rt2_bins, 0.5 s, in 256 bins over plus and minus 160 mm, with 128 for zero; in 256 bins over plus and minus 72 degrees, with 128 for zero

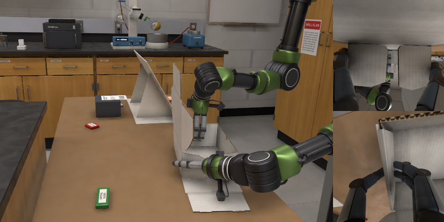R 452 -126 45, 6 0 -100, 4 100 0, 10, tips 0 -10 142, 12 17 145, -12 17 145. L 458 91 35, -1 -92 -40, 100 -4 6, 126, tips 0 98 131, 12 -88 140, -12 -93 136. Base. Camera 692 947 464, -12 -95 -29, -99 11 3

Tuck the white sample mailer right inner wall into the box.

0 128 128 128 128 128 128 255 128 131 126 128 125 126 128 125 126 128 128 133 128 128 128 0 128 132 125 128 123 124 128 126 127 128 128 128
